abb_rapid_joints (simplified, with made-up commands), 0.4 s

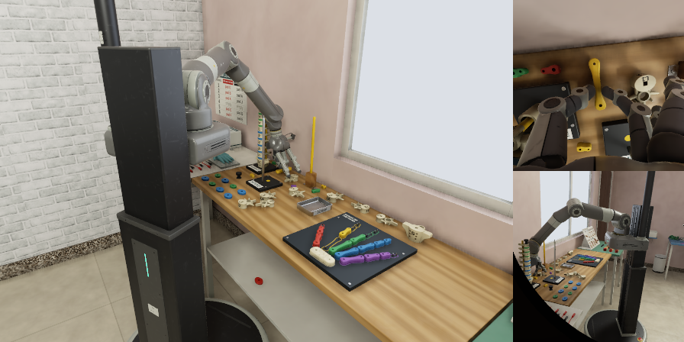R joints -24 73 -29 75 22 38 102, 732 23 39, 13 -16 -98, -55 -83 6, 9, tips 0 -17 176, 30 114 165, 0 15 178, -30 114 166. Torso joints 876. Base. Camera -665 -705 644, 78 50 -37, 54 -84 0
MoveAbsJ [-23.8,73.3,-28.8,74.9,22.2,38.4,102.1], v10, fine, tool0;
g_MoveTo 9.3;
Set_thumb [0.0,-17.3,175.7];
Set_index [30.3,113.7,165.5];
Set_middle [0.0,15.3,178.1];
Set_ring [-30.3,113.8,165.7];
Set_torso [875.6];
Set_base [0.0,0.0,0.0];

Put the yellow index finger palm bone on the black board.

MoveAbsJ [-23.9,71.3,-28.9,77.0,22.1,38.1,101.4], v40, fine, tool0;
g_MoveTo 0.0;
Set_thumb [0.0,-14.3,175.5];
Set_index [30.3,113.5,165.5];
Set_middle [0.0,11.9,176.9];
Set_ring [-30.3,113.4,166.0];
